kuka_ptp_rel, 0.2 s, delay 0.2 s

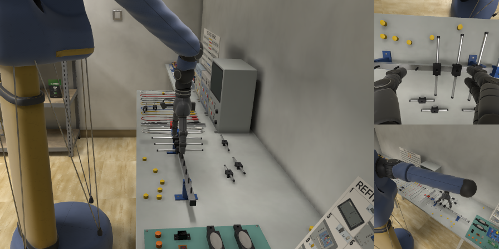R joints 80 113 -116 122 -58 -15 40, 235 -699 135, -1 0 -100, 58 82 0, 141, tips 0 -83 178, 15 81 179, -15 81 179. Torso joints 903. Base. Camera -588 -1599 676, 64 67 -37, 74 -67 6

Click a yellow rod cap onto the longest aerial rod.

PTP_REL {A1 -1.05, A2 1.71, A3 1.84, A4 1.77, A5 -0.93, A6 0.03, A7 -6.75}
GRIP(113.4)
SET_thumb({thumb_x 0.0, thumb_y 3.6, thumb_z 0.5})
SET_index({index_x 0.0, index_y -7.9, index_z 0.5})
SET_middle({middle_x 0.0, middle_y -8.8, middle_z 0.5})
SET_torso({t1 -8.2})
